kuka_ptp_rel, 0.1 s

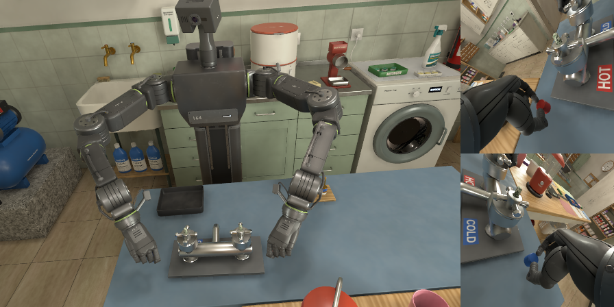R joints 85 38 -96 71 95 -44 -9, 654 -170 69, 0 0 -100, 77 63 0, 8, tips 15 24 91, 15 51 92, 5 38 54, -8 35 48, -18 35 44. L joints 97 34 -117 68 116 -34 -18, 661 171 69, 0 0 -100, -75 66 0, 7, tips 15 -24 91, 15 -51 93, 5 -38 54, -9 -36 48, -18 -34 44. Torso joints 680. Base. Camera 1136 67 735, -82 -1 -57, 3 100 -6

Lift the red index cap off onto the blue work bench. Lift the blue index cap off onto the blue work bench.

R: PTP_REL {A1 -0.92, A2 -0.32, A3 -0.39, A4 -0.72, A5 -0.21, A6 1.16, A7 -0.28}
R: GRIP(0.0)
R: SET_thumb({thumb_x 0.0, thumb_y 1.5, thumb_z -1.0})
L: PTP_REL {A1 -1.59, A2 -0.32, A3 0.66, A4 -1.24, A5 0.13, A6 0.42, A7 -1.18}
L: GRIP(0.0)
L: SET_middle({middle_x 0.0, middle_y 0.0, middle_z -1.0})
L: SET_ring({ring_x 0.2, ring_y -0.3, ring_z -1.0})
